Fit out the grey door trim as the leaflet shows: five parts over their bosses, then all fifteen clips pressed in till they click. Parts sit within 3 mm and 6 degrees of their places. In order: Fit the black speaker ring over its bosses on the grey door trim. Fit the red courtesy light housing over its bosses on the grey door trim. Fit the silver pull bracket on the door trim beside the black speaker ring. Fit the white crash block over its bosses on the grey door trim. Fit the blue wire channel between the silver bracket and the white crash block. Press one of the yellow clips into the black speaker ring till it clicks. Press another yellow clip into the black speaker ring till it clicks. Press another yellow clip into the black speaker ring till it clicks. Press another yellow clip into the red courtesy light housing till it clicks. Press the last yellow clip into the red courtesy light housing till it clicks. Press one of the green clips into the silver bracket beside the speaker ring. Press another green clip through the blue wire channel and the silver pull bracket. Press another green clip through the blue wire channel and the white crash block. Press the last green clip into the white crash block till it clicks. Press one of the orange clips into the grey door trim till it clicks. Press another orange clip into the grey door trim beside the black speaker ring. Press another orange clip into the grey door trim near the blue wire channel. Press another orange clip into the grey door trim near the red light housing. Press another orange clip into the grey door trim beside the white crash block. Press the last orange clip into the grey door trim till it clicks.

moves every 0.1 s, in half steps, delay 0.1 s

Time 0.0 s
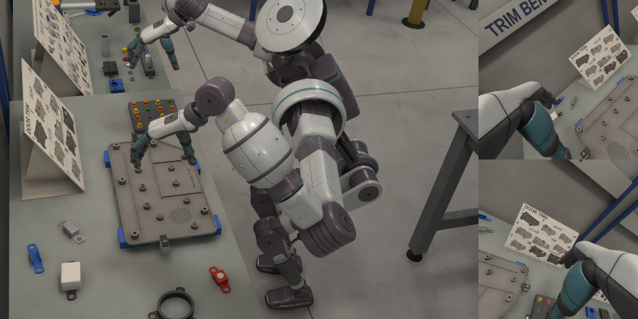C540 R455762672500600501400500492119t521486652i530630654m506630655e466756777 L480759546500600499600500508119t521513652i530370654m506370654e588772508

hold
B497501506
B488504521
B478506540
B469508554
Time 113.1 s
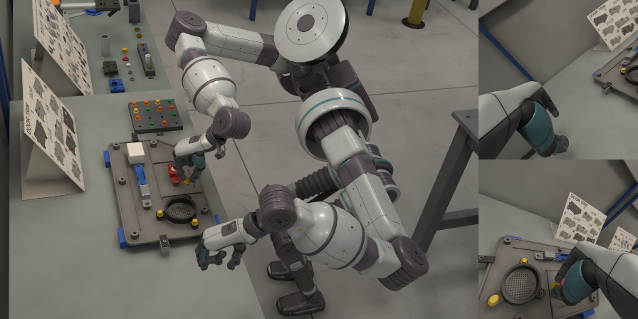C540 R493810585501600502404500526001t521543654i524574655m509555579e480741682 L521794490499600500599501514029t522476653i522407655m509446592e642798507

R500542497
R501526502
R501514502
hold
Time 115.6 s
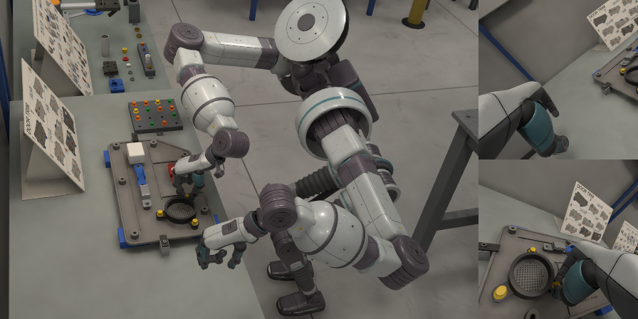C540 R493823584499600500404499526000t521544653i524572654m509555579e478748681 L521793490499600500599501514029t522476653i522407655m509446592e642797507

R500492500
R501488502
R501486502
hold
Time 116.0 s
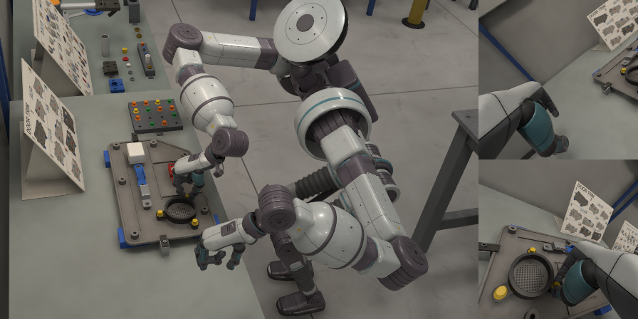C540 R493823584500600500404500526000t521544653i524572655m509555579e478748681 L520794490499600500599501514029t522476653i522407655m509446592e642798507

hold
R503490500t501512496i502488496
R503492500t501500500i500499500
Rt500499500i500501500
R500492500t500499500
R500494500t500499500i500500499
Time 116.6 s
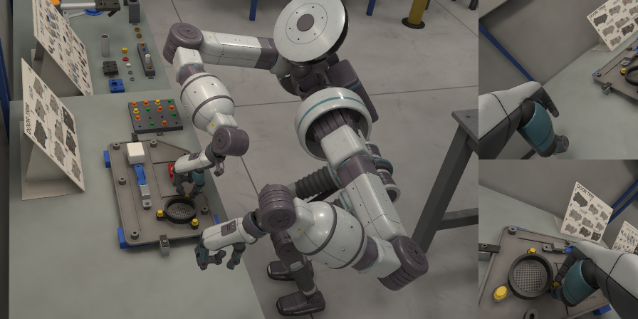C540 R493821584500600500404500526002t521543653i524574655m509555579e478748681 L520794490499600500599501514029t522476653i522407655m509446592e642797507

R500490500t500498500e503488500
R500482500t500495500i499505500m500500501
R498470501t500492500i499508500m500500502
R499454506500498500500m500499509
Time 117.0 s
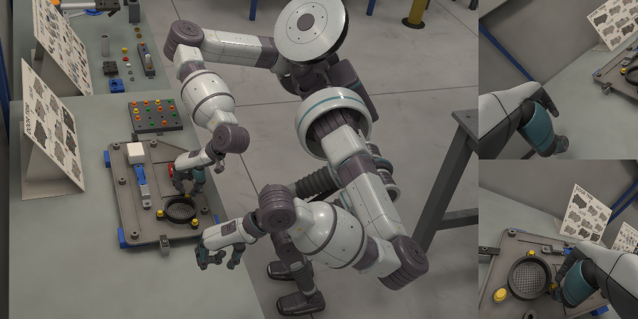C540 R493818584500600500404500526007t521539653i524577654m509555579e479746681 L520794490499600500599501514029t522476653i522407655m509446592e642797507

R492440513500496500500m500499506
R478444544500488500500t501499500m500497506e492458563
R461462576500482500500m499498505e493432599
R451480598500478500500e490442624
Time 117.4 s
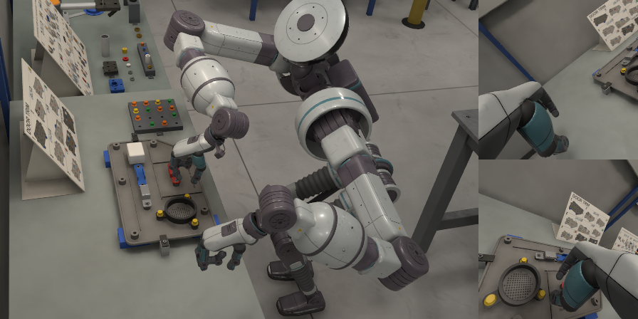C540 R489807592500600500402500519013t521534653i523582654m509552588e478736694 L520794490499600501599501514029t522476653i522407655m509446592e642798507

R448490605500478500500e486472632
R447498606500478500500m500501502e483498642
R445500605500478500500e488508645
R447500603502478499500m500501502e489530647
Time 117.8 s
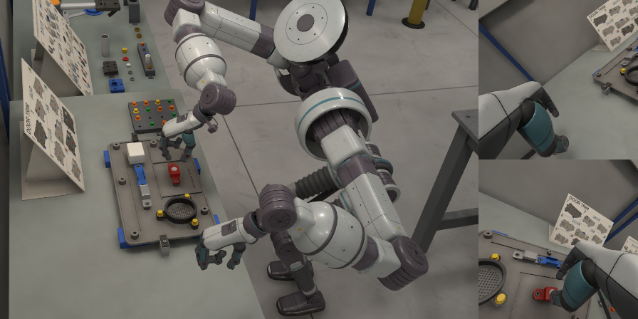C540 R479806611499600500400499505013t521534653i523582654m508553591e475732715 L520794490499600500599501514029t522476653i522407655m509446592e642798507

R448500605502478499500m500501501
R447500606500478500500m500501501
R447500606500480500500m500501501e522526648
R448500605500480500500e532524645
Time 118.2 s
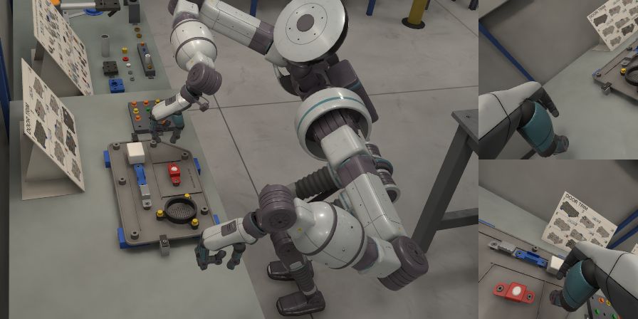C540 R469806633499600500401499489014t521534653i523582654m508554592e475739745 L520794490499600500599501514029t522476653i522407655m509446592e642798507

R449500602500478500500e541524641
R447500603500478500500e548530633
R447500603500478500500e555532629
R447500606500478500500e561536624
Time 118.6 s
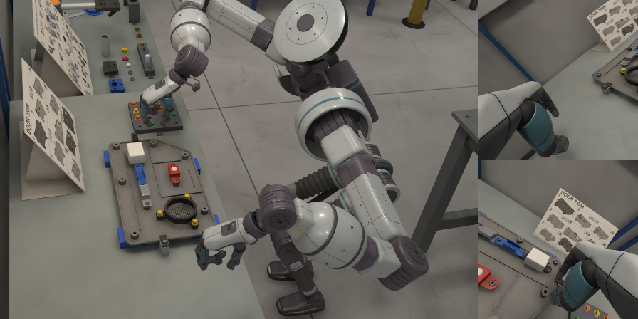C540 R458806654499600500404499473014t521534653i523582654m508554593e483744774 L520794490499600500599501514029t522476653i522407655m509446592e642798507

R447500606500478500500e566536613
R447500606500478500500e569534603
R447502603499478498500e569536593
R449504602499478498500e568532582
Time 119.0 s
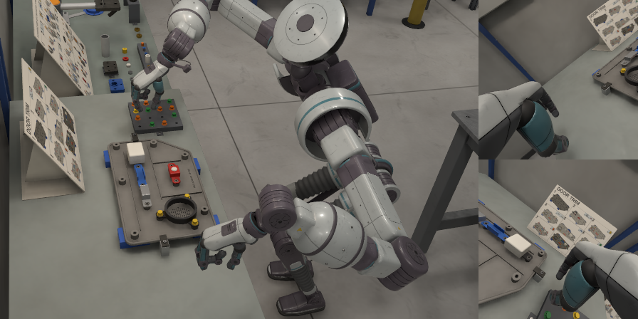C540 R447806676499600501409500458014t521534653i523582654m508554593e496751797 L520794490499600500599501514029t522476653i522407655m509446592e642798507

R449516602500478500500e564538574
R451530596498480501500e559538563
R457548584500480500500e550534550
R469562563500482500500
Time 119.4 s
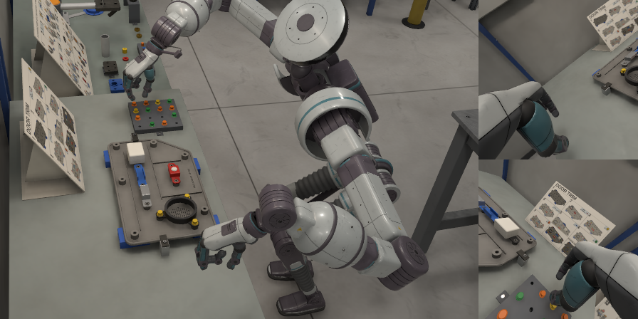C540 R437810696500600500417499445014t521534653i523582654m508554593e509758813 L520793490499600500599501514029t522476653i522407655m509446592e642797507

R478564541500486500500
R490554520500492500500
R496542508
R501526502
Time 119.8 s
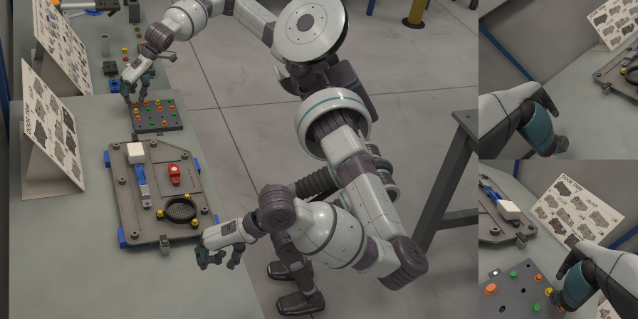C540 R433822704500600500422500438014t521534653i523582654m508554593e514765818 L520794490499600500599501514029t522476653i522407655m509446592e642798507

R500514500
hold
hold
hold
R502514499t500504500i500498500
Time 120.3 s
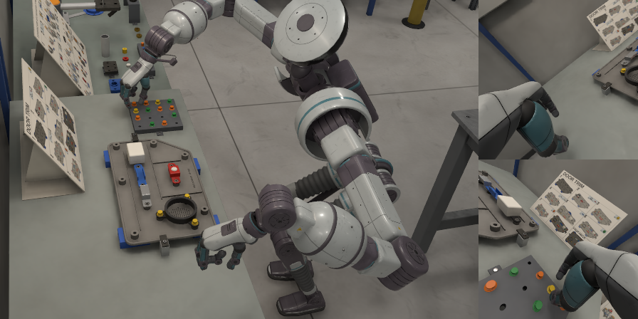C540 R433825704500600500422500438014t521534653i523582654m508554593e514766818 L520794490499600500599501514029t522476653i522407655m509446592e642798507

R502528499t500505500i500497501
R502532499t500505500
R500524500t500504500i501495500
R500512500501500502500t500504500i501493500
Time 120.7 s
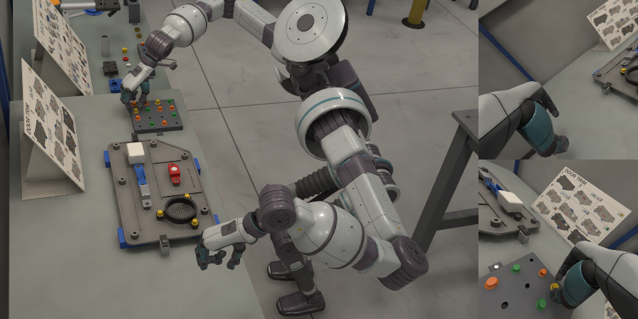C540 R434830704500600500422500438008t522539653i523580655m508554593e514768818 L520794490499600500599501514029t522476653i522407655m509446592e642798507

Rt500504500i501494500
R501504502t500504500i501494500
Rt499500500i500497499
Rt500503499i501494498m500500499
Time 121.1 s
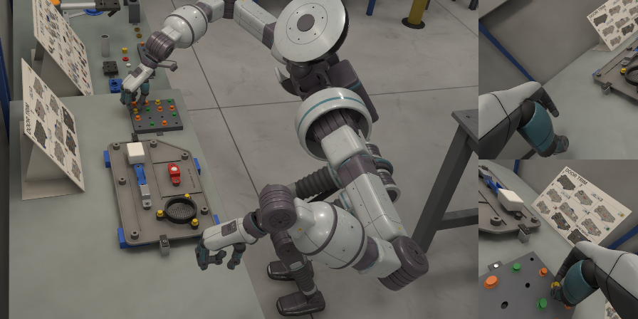C540 R433830704499600500422499438002t522542654i524574656m508554593e514768818 L520794490499600500599501514029t522476653i522407655m509446592e642798507

Rt500507498i501491497m500499496
Rt501507498
R500502500t501507498m500500496
R500498500m500500496e500490500
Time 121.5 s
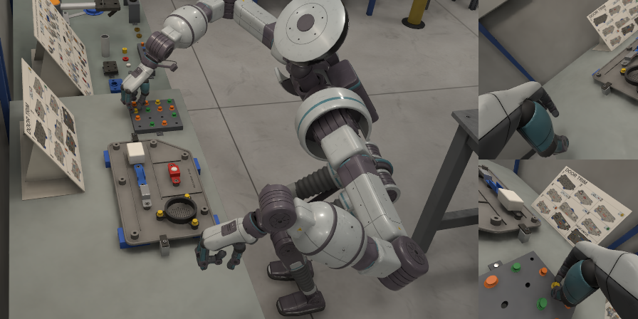C540 R433830704499600500422499438000t521543653i524573655m509553589e514768818 L520794490499600500599501514029t522476653i522407655m509446592e642798507

R500492500m500500496
R500474500
R502454499m500500496
R504432492500502500500
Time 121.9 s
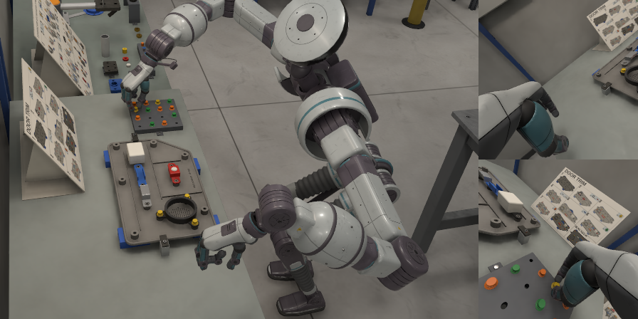C540 R433827704499600500422499438000t521543653i524573655m509554585e514767818 L520794490499600500599501514029t522476653i522407655m509446592e642798507

R511418477500506500500t502507498i501493498m500500496
R523416453500508500500e478460477 Le500502500
R533424431502508499500m500501497e464456464
R542442412502508499500e454458454
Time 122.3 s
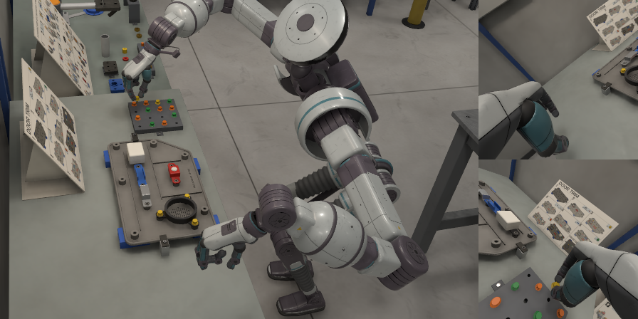C540 R437811697499600500419499441000t521543653i524573655m509554581e512761816 L520794490499600500599501514029t522476653i522407655m509446592e642798507

R545462402500508500500e446460440
R550484399500508500500m500501499e444468437
R550492396500508500500e441470429
R550500396500508500500e438474419
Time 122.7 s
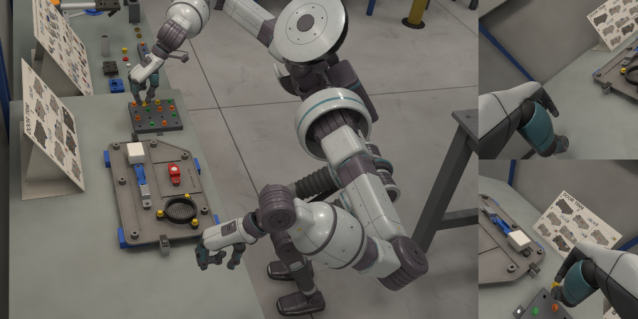C540 R446804678499600500416500446001t522543653i524573655m509555579e502753805 L520794490499600500599501514029t522476653i522407655m509446592e642798507

R550504396500508500500e439474413
R552504395500508500500e440474405
R552502395500508500500e444470400
R553506397500508500500e446476393
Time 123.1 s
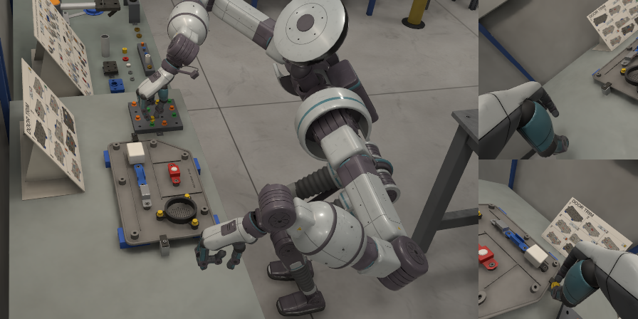C540 R457805656499600501413500451002t522543653i524573655m509556579e489748787 L520794490499600500599500514029t522476653i522407655m509446592e642798507

R550504396500508500500e451476390
R550504396499508498500e458474385
R550504396499508498500e464474380
R552502395500508500500e469476376
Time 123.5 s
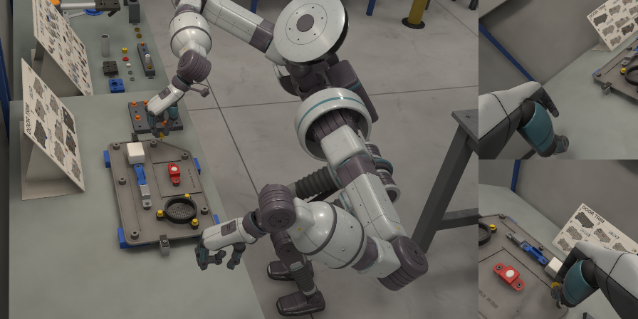C540 R467805635500600500410500457002t522543653i524573655m509556579e479742764 L520794490500600500599500514029t522476653i522407655m509446592e642798507

R553504397500508500500e475482372
R550504399498508501500e482488374
R546510407498506501500e488496382
R538524423500506500500e491504400
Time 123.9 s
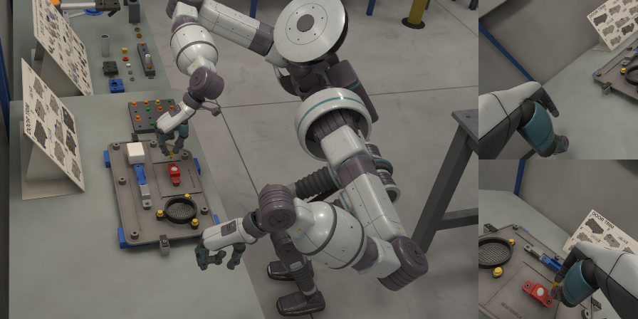C540 R477806614500600500407500462002t522543653i524573655m509556579e474738738 L520794490500600500599500514029t522476653i522407655m509446592e642798507

R529536444500504500500e495510422
R515542469
R506538491
R501524502
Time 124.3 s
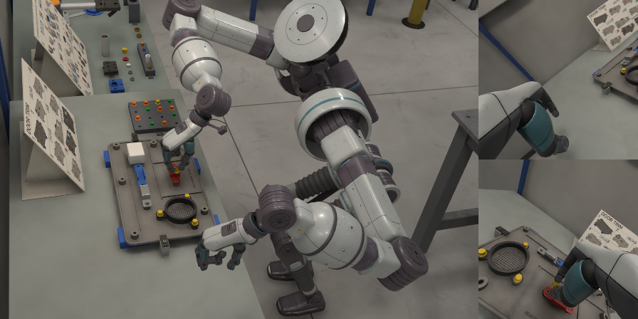C540 R482814603500600501407500464002t522543653i524573655m509556579e472740722 L520794490499600500599501514029t522476653i522407655m509446592e642798507

R501512502
R500504500
R500502500500502500500
hold
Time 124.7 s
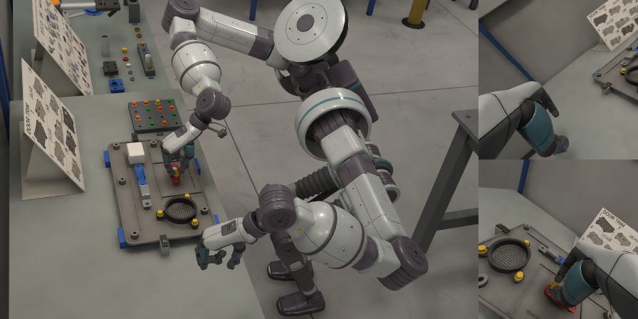C540 R482816604500600500407500464002t522543653i524573655m509556579e472742721 L520794490499600500599501514029t522476653i522407655m509446592e642798507

R500500500
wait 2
R500506500
R500512500
R500514500
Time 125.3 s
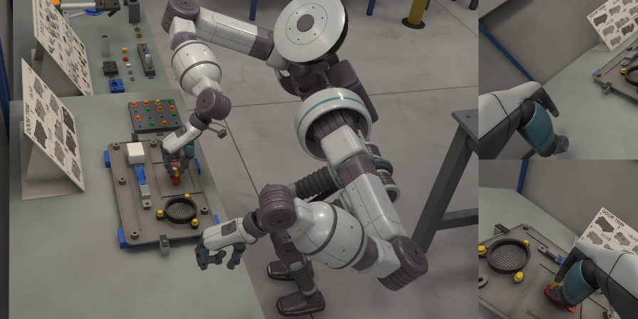C540 R482816604500600500406500465002t522543653i524573655m509556579e472743721 L520794490499600500599501514029t522476653i522407655m509446592e642798507

R500512500
R500514500
R500518500
R500518500e501500494
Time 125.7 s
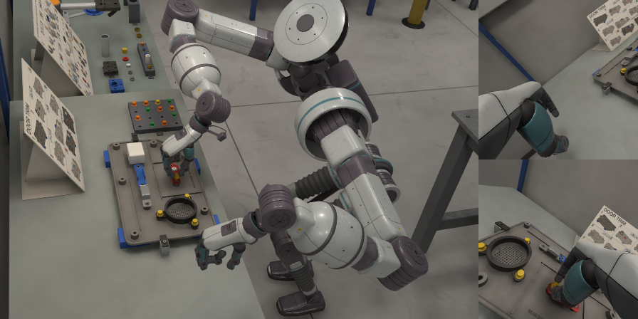C540 R482820604500600501406500465002t522543653i524573655m509556579e471745721 L520794490499600500599501514029t522476653i522407655m509446592e642798507

R500516500e501500494
Re500500497
hold
hold
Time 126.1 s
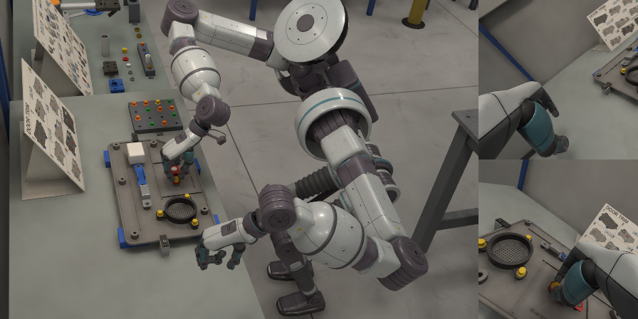C540 R482822604500600501406500465001t522543653i524573655m509556579e471745720 L520794490499600500599501514029t522476653i522407655m509446592e642798507

hold
R500506500t503513496i502488496m500500501
R500510500t503521493i503481493m500500502
R500520500t504523492i504478492m500500501
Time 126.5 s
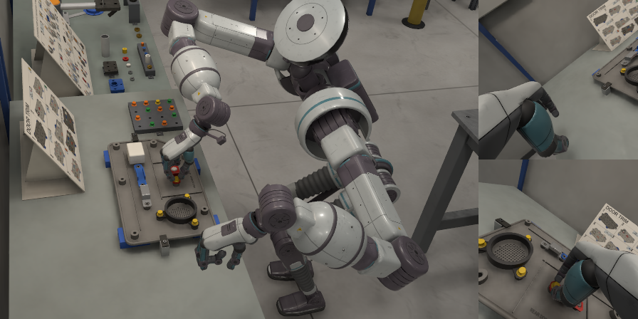C540 R482822604500600500406500465001t522543653i524573655m509556579e471745720 L520794490499600500599501514029t522476653i522407655m509446592e642798507

R500530500
R500530500t504523492m500500499
R500524500t502522492i504477491
R500512500
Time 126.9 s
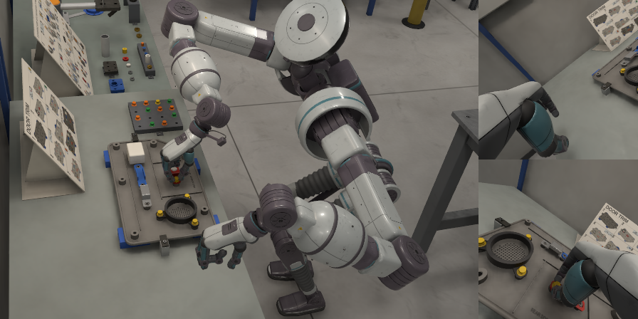C540 R482823604499600500406499465000t522544653i525572655m509556580e471747720 L521793490499600500599501514029t522476653i522407655m509446592e642798507

R500498500
R500492500
R502488499
R502488499
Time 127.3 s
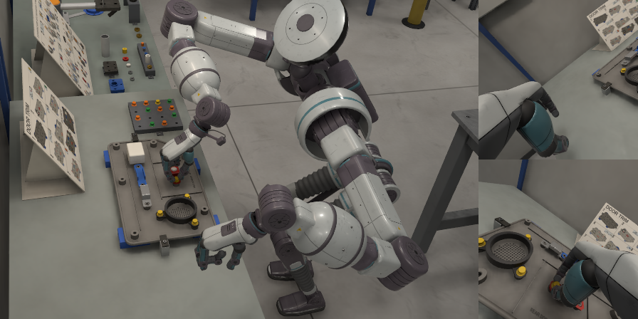C540 R482823604500600501406500465000t522544653i527572655m509556579e471746720 L520794490499600500599500514029t522476653i522407655m509446592e642798507

hold
hold
Rt501511497i500488496
R500494500t501500500i500501500
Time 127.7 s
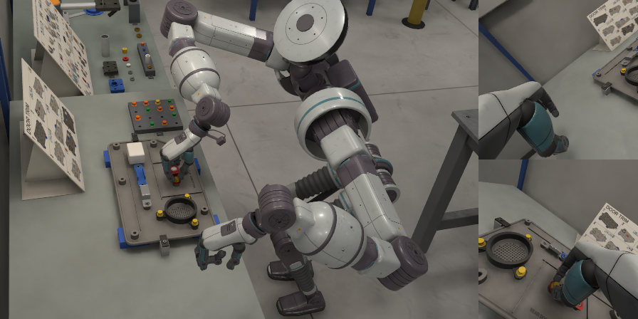C540 R482823604500600501406500465000t521543653i527572655m509556579e471746720 L520794490499600500599501514029t522476653i522407655m509446592e642798507

R500494500t500499500
R501494502
R500492500t500500499i500501500
R500490500t500499500
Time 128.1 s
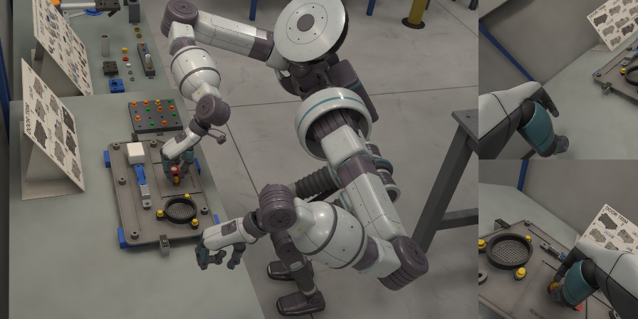C540 R482821604499600500406500465002t521542653i527574655m509556579e471746721 L520794490499600500599501514029t522476653i522407655m509446592e642798507

R500482500t500495500i500505500m500500501e506480501
R501472502t500493501i498507500m500499506e507476502
R500452503501498502500i497507500m500500507e509468508
R497438512t500496500m500500507
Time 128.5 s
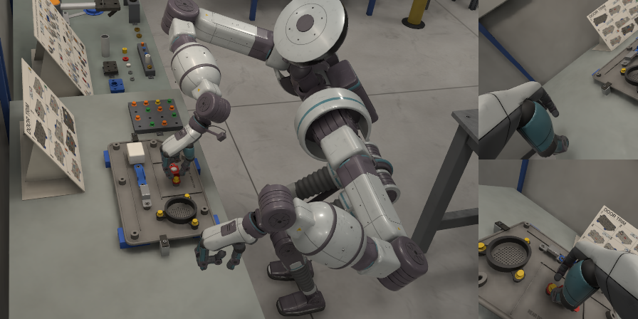C540 R482818604500600500406500465008t521538653i526578655m509555581e472743721 L520794490499600500599501514029t522476653i522407655m509446592e642798507

R487444547500496500500m500500507
R479460583500494500500i499500500m500500503e508488606
R471480609500492500500m500500503e513498629
R470492614502492499500m500500502e518508636
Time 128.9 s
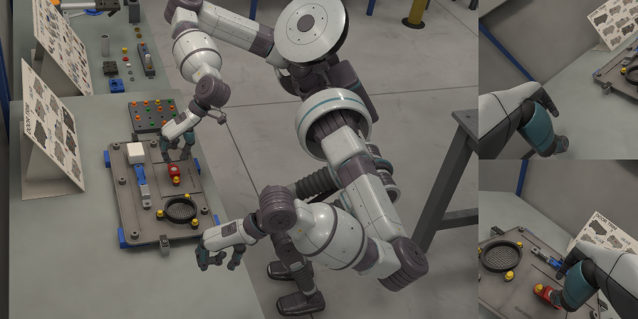C540 R480807612499600501407499462014t521534653i524582655m509555590e473738733 L521794489499600501599501514029t522476653i522407655m509446592e642798507

R470498614500492497500e526514637
R470500614502492499500m500500502e533520637
R470498614500492500500e543522632
R471502616500492500500e550530632
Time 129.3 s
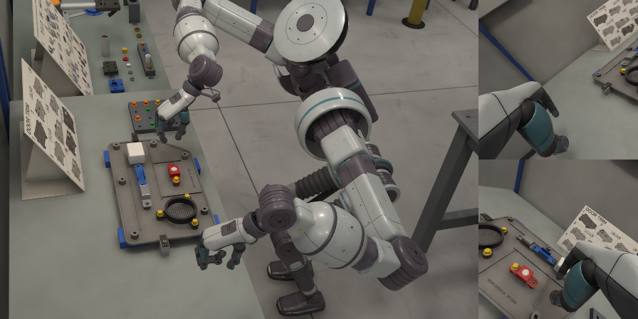C540 R473806639499600501410499456014t521534653i523582655m509555592e481742768 L520794490499600500599501514029t522476653i522407655m509446592e642798507

R470500614500492500500e559528631
R470500614502492499500e566528623
R471498613502492499500e573528620
R471500613502492499500e579532614
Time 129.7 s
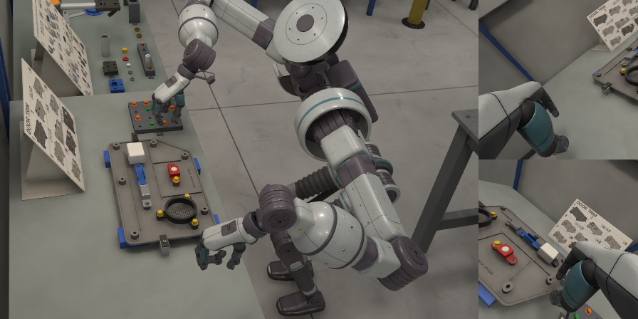C540 R468806659499600500413499451014t521534653i523582655m509555593e490747788 L520794490499600500599501514029t522476653i522407655m509446592e642798507

R471502613499492498500e584536604
R470500614499492498500e588536596
R470498614500494500500e590536588
R470502614502494499500e587538578
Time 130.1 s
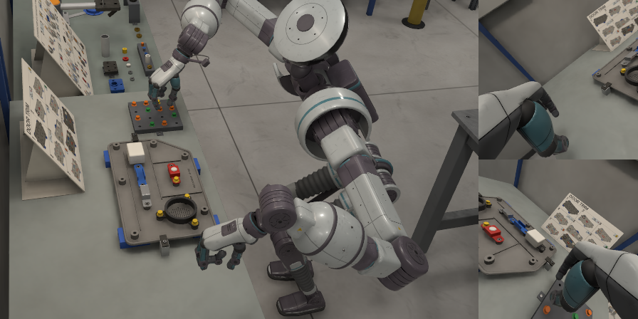C540 R462806683499600500416499446014t521534653i523582655m509555593e508754810 L520794490499600500599501514029t522476653i522407655m509446592e642798507

R470508611502492499500e587538570
R469514610500492500500e587532560
R474532603500492500500
R476548592500494500500
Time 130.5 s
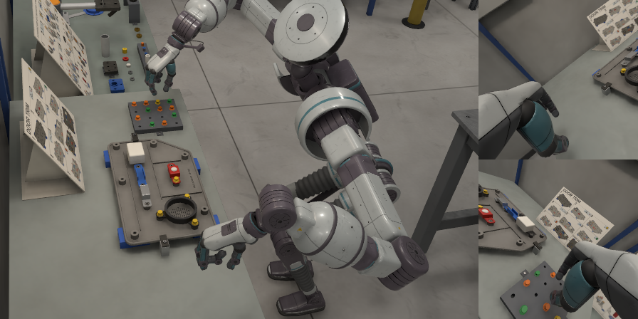C540 R456807706499600500419499442014t521534653i523582655m509555593e526761825 L520794490499600500599501514029t522476653i522407655m509446592e642798507

R481558569500494500500
R487564547502494499500
R494556522
R499544506
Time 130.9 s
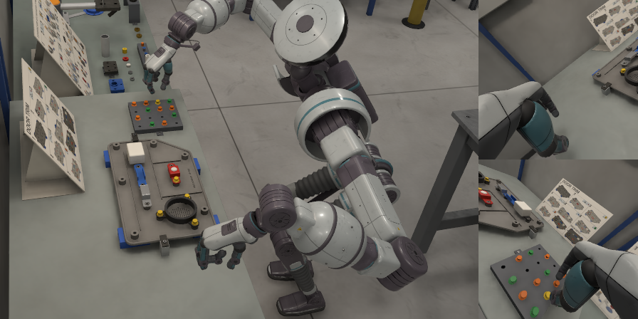C540 R452818721500600500422500438014t521534653i523582655m509555593e537768832 L520794490499600500599501514029t522476653i522407655m509446592e641798507

R502526499
R502514499
R500504500
hold
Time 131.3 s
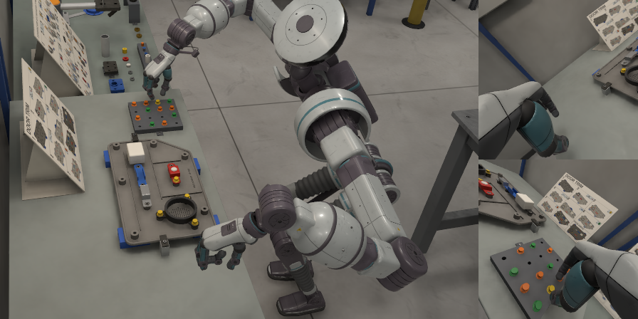C540 R452825722500600500422500438014t521534653i523582655m509555593e537770832 L520794490499600500599501514029t522476653i522407655m509446592e641798507

hold
R502516499t500503500i500495499
R503530500t500504500i500494500
R501532502t500504500e501498502
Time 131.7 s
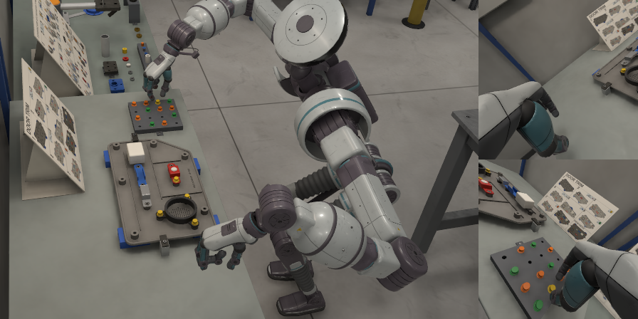C540 R452828722500600501422500438010t521536653i523578655m509555593e537771832 L520794490499600500599501514029t522476653i522407655m509446592e641798507

R500522500t500504500i500495500
R500510500t500503500i501494500
Rt500503500i501494500
Rt500504500i501493499
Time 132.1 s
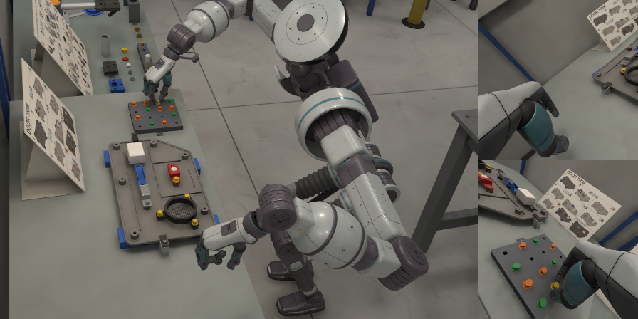C540 R452830722499600500422500438004t521540653i524574656m509555593e537770832 L520794490499600500599501514029t522476653i522407655m509446592e642798507

R500506500500500500500t500499500i500497499
Rt501503499i501494498m500500499
Rt501507498i501492497m500499496
hold
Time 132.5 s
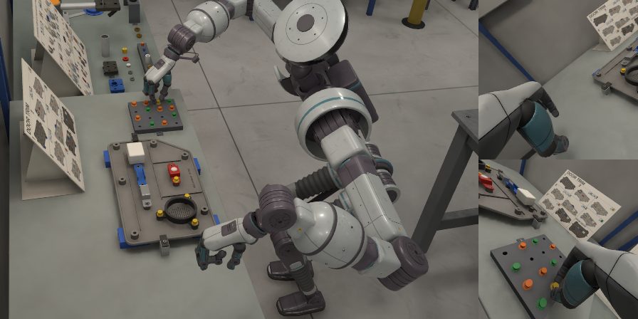C540 R452830722499600500422499438003t521540653i524572655m509555592e538770832 L520794490499600500599501514029t522476653i522407655m509446592e642798507

R501502502i501493498m500500496
R501498502m500500496
R500492500m500500496
R500476500m500500496
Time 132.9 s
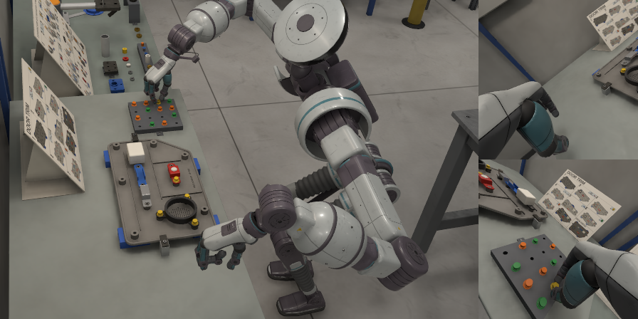C540 R452830722499600500422500438002t521540653i524571655m509554587e538770832 L520794490499600500599501514029t522476653i522407655m509446592e642798507

R500456497500502500500
R503436490500504500500t501507498m500500496
R506422478500504500500
R510418456500506500500m500500497
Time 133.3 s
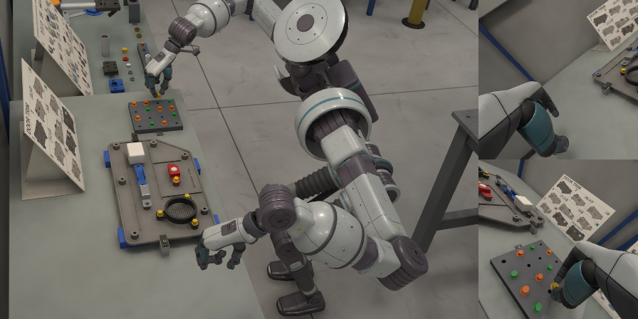C540 R453820721499600500421499439002t521541653i524571655m509554582e538769832 L520794490499600500599501514029t522476653i522407655m509446592e642798507

R515424432502508499500m500501497e446462470
R520440413502508499500e431452457
R523456403502508499500
R526476397500508500500
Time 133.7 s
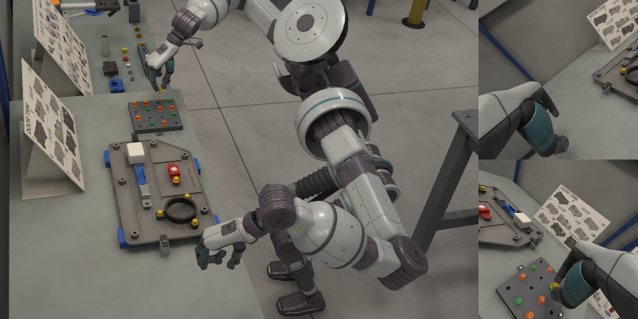C540 R456806706500600500418500443002t521541653i524571655m509555579e528762827 L520794490499600500599500514029t522476653i522407655m509446592e642798507

R525486392500508500500
R527498391500508500500e412460421
R527498391500508500500e416456416
R527500391498508501500e418464409
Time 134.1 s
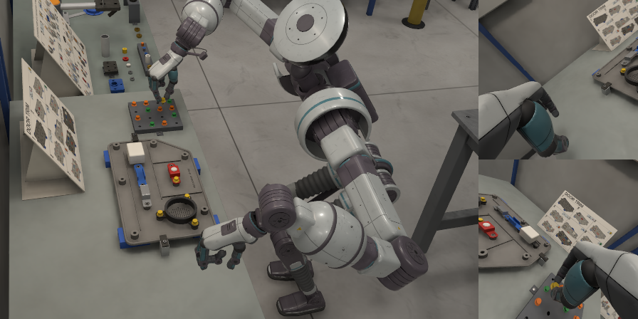C540 R461804684500600501414500448002t521541653i524571655m509555579e510754813 L520794490499600500599500514029t522476653i522407655m509446592e642798507

R528500390498508501500e419468400
R527500391500508500500e423466395
R527500391500508500500e429464386
R527500391498508501500e436468383
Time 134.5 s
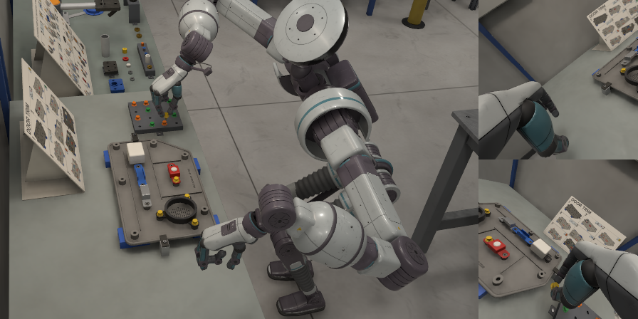C540 R467803662500600501411500454002t521541653i524571655m509555579e494746793 L520794490500600500599500514029t522476653i522407655m509446592e642798507

R528500393498508501500e442474381
R528500393500508500500e448478375
R527502391500508500500e455476372
R527508395500508500500e464480373
